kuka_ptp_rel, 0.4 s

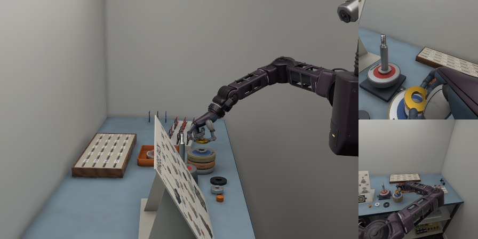R joints 100 61 -115 105 87 -27 45, 525 -164 1004, -8 46 -88, 99 16 0, 24, tips 13 14 91, 13 64 91, 5 37 56, -8 33 50, -18 34 45. Torso joints 706. Base. Camera 385 1322 1492, 14 -95 -26, -99 -15 2

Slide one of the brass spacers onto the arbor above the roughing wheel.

PTP_REL {A1 5.30, A2 -5.66, A3 5.65, A4 -2.95, A5 9.59, A6 -8.69, A7 -4.14}
GRIP(9.1)
SET_middle({middle_x 0.0, middle_y 1.1, middle_z -3.1})
SET_ring({ring_x -0.9, ring_y 0.9, ring_z -2.4})
SET_little({little_x -0.2, little_y 1.2, little_z -1.7})
